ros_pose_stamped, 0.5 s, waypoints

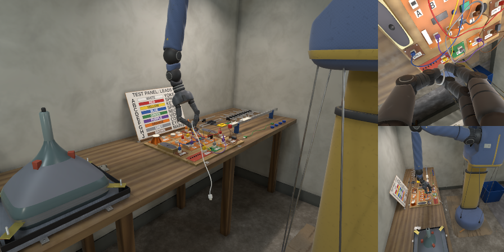R 219 -705 888, -18 35 -92, -90 32 29, 0, tips 0 -12 175, 15 17 179, -15 -2 173. Base. Camera 953 210 1232, -59 -75 -29, -79 62 0
pose: {position: {x: 0.2186, y: -0.7048, z: 0.8882}, orientation: {x: -0.550, y: 0.811, z: 0.199, w: 0.027}}
gripper: {position: 0.0000}
thumb: {thumb_x: 0.0000, thumb_y: -0.0116, thumb_z: 0.1755}
index: {index_x: 0.0152, index_y: 0.0168, index_z: 0.1786}
middle: {middle_x: -0.0152, middle_y: -0.0023, middle_z: 0.1733}
base: {forward: 0.0000, left: 0.0000, turn_left: 0.000}

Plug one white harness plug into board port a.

pose: {position: {x: 0.2226, y: -0.8082, z: 0.8425}, orientation: {x: -0.551, y: 0.812, z: 0.195, w: 0.018}}
thumb: {thumb_x: 0.0000, thumb_y: 0.0124, thumb_z: 0.1627}
index: {index_x: 0.0152, index_y: -0.0072, index_z: 0.1684}
middle: {middle_x: -0.0152, middle_y: -0.0105, middle_z: 0.1684}
base: {forward: -0.0002, left: -0.0001, turn_left: 0.000}
